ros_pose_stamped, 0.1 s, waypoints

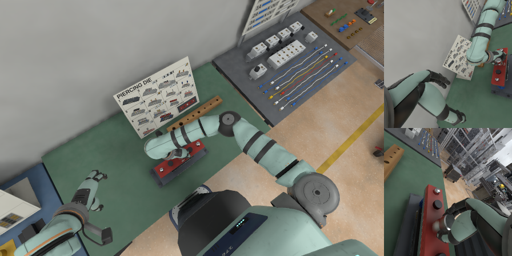R 382 -55 1002, 0 0 -100, -62 -79 0, 27, tips 12 19 104, 20 58 105, 6 59 105. L 381 226 1290, 0 0 -100, -87 50 0, 66, tips 12 0 104, 20 -79 105, 5 -79 105. Base. Camera 244 64 1844, 24 -27 -93, -60 -80 8
right_pose: {position: {x: 0.3818, y: -0.0554, z: 1.0020}, orientation: {x: 0.945, y: -0.328, z: 0.002, w: 0.001}}
right_gripper: {position: 0.0268}
right_thumb: {thumb_x: 0.0115, thumb_y: 0.0192, thumb_z: 0.1041}
right_index: {index_x: 0.0200, index_y: 0.0584, index_z: 0.1051}
right_middle: {middle_x: 0.0058, middle_y: 0.0587, middle_z: 0.1055}
left_pose: {position: {x: 0.3806, y: 0.2260, z: 1.2898}, orientation: {x: 0.501, y: -0.866, z: -0.001, w: 0.000}}
left_gripper: {position: 0.0659}
left_thumb: {thumb_x: 0.0125, thumb_y: 0.0000, thumb_z: 0.1041}
left_index: {index_x: 0.0199, index_y: -0.0785, index_z: 0.1055}
left_middle: {middle_x: 0.0054, middle_y: -0.0785, middle_z: 0.1053}
base: {forward: 0.0000, left: 0.0000, turn_left: 0.000}

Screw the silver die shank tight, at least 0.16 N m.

right_pose: {position: {x: 0.3818, y: -0.0557, z: 1.0022}, orientation: {x: 0.897, y: -0.442, z: 0.001, w: 0.001}}
right_gripper: {position: 0.0130}
right_thumb: {thumb_x: 0.0128, thumb_y: 0.0236, thumb_z: 0.1033}
right_index: {index_x: 0.0200, index_y: 0.0552, index_z: 0.1050}
right_middle: {middle_x: 0.0057, middle_y: 0.0562, middle_z: 0.1048}
left_pose: {position: {x: 0.3805, y: 0.2249, z: 1.2900}, orientation: {x: 0.500, y: -0.866, z: 0.000, w: 0.001}}
left_gripper: {position: 0.0656}
left_thumb: {thumb_x: 0.0124, thumb_y: 0.0003, thumb_z: 0.1041}
left_index: {index_x: 0.0199, index_y: -0.0788, index_z: 0.1054}
left_middle: {middle_x: 0.0054, middle_y: -0.0791, middle_z: 0.1053}
base: {forward: 0.0000, left: -0.0001, turn_left: 0.000}
